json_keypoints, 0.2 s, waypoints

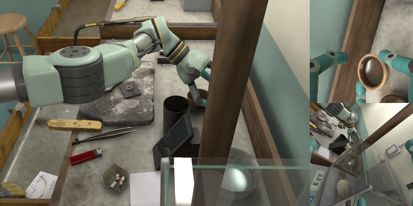R 484 -108 1139, 25 96 -14, 94 -20 29, 142, tips 0 -82 147, 71 41 147, -71 41 147. L 712 496 879, 76 -32 -57, -60 -69 -41, 58, tips 0 39 147, 28 -16 146, -35 -21 147. Camera 539 -103 1370, -1 75 -66, 100 2 0
{"right": {"points": [453.8, -223.4, 1156.0, 408.0, -92.2, 1115.3, 559.6, -124.8, 1162.5], "thumb": [0.0, -81.8, 146.7], "index": [70.7, 40.8, 146.7], "middle": [-70.7, 40.8, 146.7]}, "left": {"points": [621.2, 534.0, 948.0, 688.5, 469.0, 863.3, 735.4, 522.7, 895.4], "thumb": [0.0, 39.1, 146.6], "index": [27.6, -15.9, 145.5], "middle": [-34.6, -20.8, 146.9]}}

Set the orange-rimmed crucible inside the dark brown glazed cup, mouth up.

{"right": {"points": [453.7, -223.6, 1155.9, 408.0, -92.4, 1115.3, 559.5, -125.0, 1162.6]}, "left": {"points": [614.8, 547.0, 947.2, 688.1, 489.0, 865.6, 724.9, 533.3, 891.6], "thumb": [0.0, 33.5, 145.6], "index": [27.9, -15.4, 145.4], "middle": [-28.8, -13.5, 145.5]}}
